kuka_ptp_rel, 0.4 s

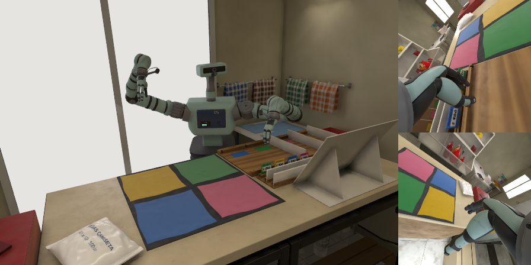R joints 107 85 -44 92 -138 135 163, 441 -332 348, 0 0 -100, 100 0 0, 81, tips 13 -10 103, 18 89 104, 3 90 105. L joints 56 78 -22 108 111 -94 47, 503 300 112, 0 -1 -100, -92 38 0, 23, tips 12 -21 105, 18 -57 105, 3 -57 105. Torso joints 264. Base. Camera 1800 81 589, -95 -9 -31, -8 100 -5

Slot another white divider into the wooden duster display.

R: PTP_REL {A1 0.05, A2 0.01, A3 -0.01, A4 0.05, A5 -0.01, A6 0.05, A7 0.02}
L: PTP_REL {A1 4.30, A2 -1.13, A3 -5.41, A4 -4.35, A5 -7.51, A6 -2.29, A7 12.26}
L: GRIP(23.7)
